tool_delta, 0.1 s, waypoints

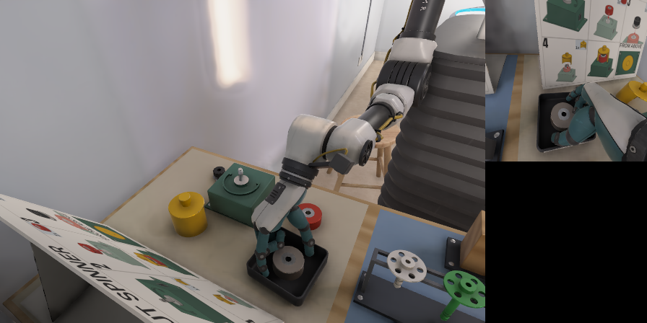R 43 461 301, 17 91 -39, -91 0 -41, 52, tips 15 1 124, 15 92 125, 7 44 73, -10 40 62, -22 40 57. Base. Camera 486, -5 61 79, 100 8 0

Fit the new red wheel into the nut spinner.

R505500490t500500500i500501500m500500500r500500502l500500501 B500500500
